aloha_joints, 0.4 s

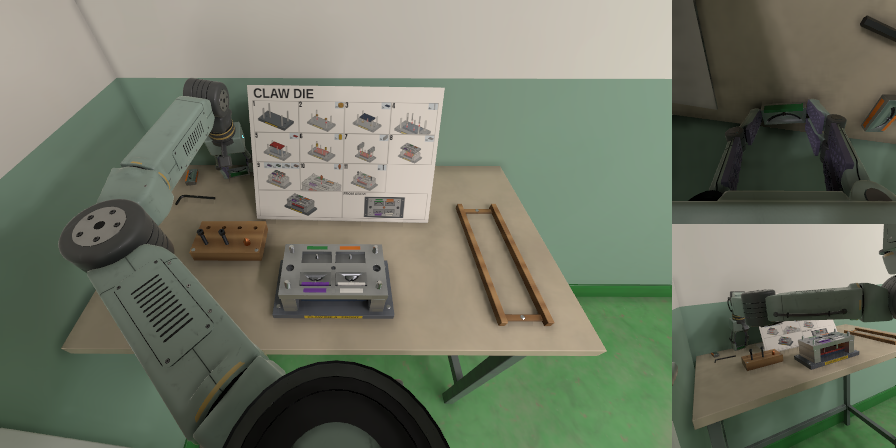R joints -55 90 86 63 97 77 161, 893 277 26, 29 5 -95, -19 98 0, 57. Torso joints 618. Base. Head 0 49. Camera 234 0 545, 66 0 -76, 0 -100 0
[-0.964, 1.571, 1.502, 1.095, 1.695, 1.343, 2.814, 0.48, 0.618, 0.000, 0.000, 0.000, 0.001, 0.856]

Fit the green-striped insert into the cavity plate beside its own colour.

[-0.967, 1.575, 1.500, 1.099, 1.693, 1.347, 2.813, 0.39, 0.618, 0.000, 0.000, 0.000, 0.001, 0.856]
